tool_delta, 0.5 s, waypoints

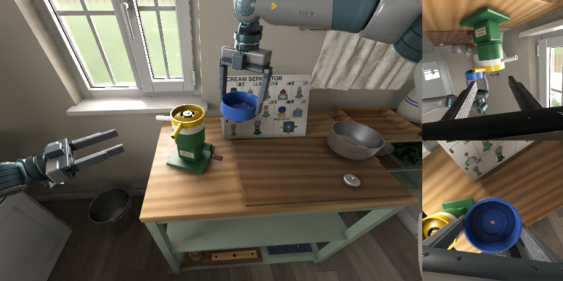R 95 288 505, 0 100 -1, 80 -1 -60, 123. L -294 358 399, 83 0 56, -56 0 83, 76. Base. Camera 579, 0 67 75, 100 0 0

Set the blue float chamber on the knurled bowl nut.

R434371498501500500490 L500500500500500500500 B500500500
